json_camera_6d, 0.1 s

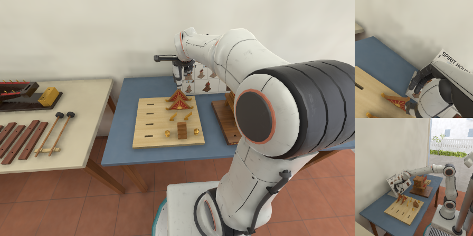R 5 -191 770, 1 64 77, -8 -77 63, 33, tips 22 40 176, 33 93 177, 9 94 177, -14 57 93, -30 56 84. Base. Head -4 51. Camera 615, 0 -63 -78
{"arm": {"position": [0.005, -0.191, 0.770], "rotation": [-0.997, 0.068, -0.048, -0.083, -0.769, 0.634], "gripper": 0.033, "thumb": [0.022, 0.040, 0.176], "index": [0.033, 0.093, 0.177], "middle": [0.009, 0.094, 0.177], "ring": [-0.014, 0.057, 0.093], "little": [-0.030, 0.056, 0.084]}, "base": [0.000, 0.000, 0.000], "head": [-0.069, 0.889]}

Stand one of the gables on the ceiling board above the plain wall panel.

{"arm": {"position": [0.005, -0.191, 0.770], "rotation": [-0.996, 0.064, -0.054, -0.084, -0.769, 0.634], "gripper": 0.036, "thumb": [0.021, 0.037, 0.177], "index": [0.034, 0.095, 0.178], "middle": [0.009, 0.095, 0.178], "ring": [-0.014, 0.057, 0.094], "little": [-0.030, 0.056, 0.085]}, "base": [0.000, 0.000, 0.000], "head": [-0.070, 0.889]}
